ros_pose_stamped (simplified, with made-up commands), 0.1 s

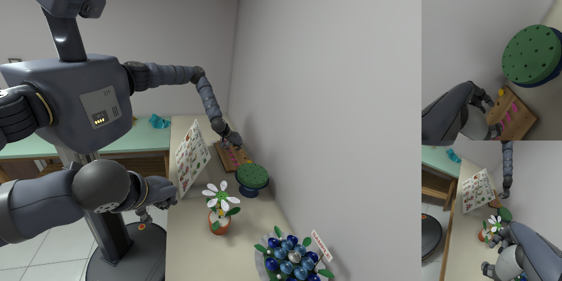R 440 -180 404, 0 1 -100, 0 100 1, 17, tips 15 24 124, 16 69 125, 6 43 74, -10 40 66, -21 39 60. L 468 460 197, -19 35 -92, -90 -42 3, 20, tips 15 -22 124, 16 -71 126, 6 -43 74, -10 -40 66, -22 -39 59. Base. Camera 664 -408 802, -30 79 -53, 92 38 5
right_pose: {position: {x: 0.4402, y: -0.1795, z: 0.4037}, orientation: {x: 0.001, y: -1.000, z: -0.003, w: 0.001}}
right_gripper: {position: 0.0170}
right_thumb: {thumb_x: 0.0150, thumb_y: 0.0243, thumb_z: 0.1240}
right_index: {index_x: 0.0155, index_y: 0.0691, index_z: 0.1254}
right_middle: {middle_x: 0.0062, middle_y: 0.0434, middle_z: 0.0740}
right_ring: {ring_x: -0.0098, ring_y: 0.0400, ring_z: 0.0661}
right_little: {little_x: -0.0214, little_y: 0.0395, little_z: 0.0597}
left_pose: {position: {x: 0.4679, y: 0.4596, z: 0.1970}, orientation: {x: -0.825, y: 0.528, z: 0.180, w: 0.097}}
left_gripper: {position: 0.0203}
left_thumb: {thumb_x: 0.0147, thumb_y: -0.0219, thumb_z: 0.1245}
left_index: {index_x: 0.0156, index_y: -0.0713, index_z: 0.1258}
left_middle: {middle_x: 0.0064, middle_y: -0.0430, middle_z: 0.0743}
left_ring: {ring_x: -0.0096, ring_y: -0.0400, ring_z: 0.0657}
left_little: {little_x: -0.0217, little_y: -0.0394, little_z: 0.0593}
base: {forward: 0.0000, left: 0.0000, turn_left: 0.000}

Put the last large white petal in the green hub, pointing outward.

right_pose: {position: {x: 0.4402, y: -0.1795, z: 0.4039}, orientation: {x: 0.001, y: -1.000, z: -0.003, w: 0.001}}
right_gripper: {position: 0.0172}
right_thumb: {thumb_x: 0.0151, thumb_y: 0.0241, thumb_z: 0.1241}
right_index: {index_x: 0.0154, index_y: 0.0688, index_z: 0.1253}
right_middle: {middle_x: 0.0058, middle_y: 0.0439, middle_z: 0.0735}
right_ring: {ring_x: -0.0098, ring_y: 0.0400, ring_z: 0.0659}
right_little: {little_x: -0.0209, little_y: 0.0394, little_z: 0.0595}
left_pose: {position: {x: 0.4431, y: 0.4986, z: 0.1861}, orientation: {x: -0.881, y: 0.417, z: 0.190, w: 0.120}}
left_thumb: {thumb_x: 0.0145, thumb_y: -0.0217, thumb_z: 0.1245}
left_index: {index_x: 0.0155, index_y: -0.0717, index_z: 0.1258}
left_middle: {middle_x: 0.0063, middle_y: -0.0431, middle_z: 0.0745}
left_ring: {ring_x: -0.0097, ring_y: -0.0400, ring_z: 0.0653}
left_little: {little_x: -0.0214, little_y: -0.0394, little_z: 0.0585}
